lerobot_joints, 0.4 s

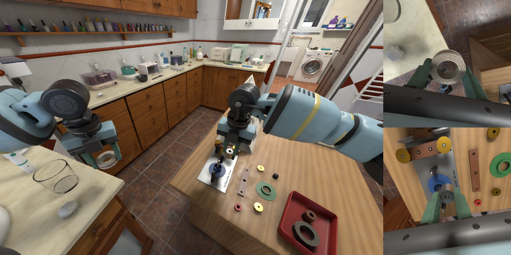R joints 121 20 -86 83 -89 94 -96, 559 -80 131, 0 0 -100, -36 -93 0, 25. L joints 113 66 -70 120 95 -103 -86, 430 317 161, 0 -1 -100, 63 -77 0, 56. Torso joints 372. Base. Head 9 37. Camera 212 13 488, 79 12 -60, 15 -99 0
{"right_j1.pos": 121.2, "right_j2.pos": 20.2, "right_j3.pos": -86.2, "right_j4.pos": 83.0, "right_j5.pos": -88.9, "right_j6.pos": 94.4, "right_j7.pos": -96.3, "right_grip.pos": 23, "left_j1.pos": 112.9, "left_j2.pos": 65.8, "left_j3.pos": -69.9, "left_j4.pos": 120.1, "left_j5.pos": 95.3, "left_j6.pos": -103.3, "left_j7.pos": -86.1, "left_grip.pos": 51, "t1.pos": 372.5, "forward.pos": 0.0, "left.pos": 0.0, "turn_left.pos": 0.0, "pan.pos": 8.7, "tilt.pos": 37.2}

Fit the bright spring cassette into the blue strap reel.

{"right_j1.pos": 120.4, "right_j2.pos": 16.1, "right_j3.pos": -86.5, "right_j4.pos": 82.2, "right_j5.pos": -89.6, "right_j6.pos": 93.5, "right_j7.pos": -93.1, "right_grip.pos": 15, "left_j1.pos": 112.9, "left_j2.pos": 65.7, "left_j3.pos": -69.8, "left_j4.pos": 120.1, "left_j5.pos": 95.3, "left_j6.pos": -103.3, "left_j7.pos": -86.1, "left_grip.pos": 44, "t1.pos": 372.5, "forward.pos": -0.1, "left.pos": -0.2, "turn_left.pos": 0.0, "pan.pos": 8.7, "tilt.pos": 37.2}
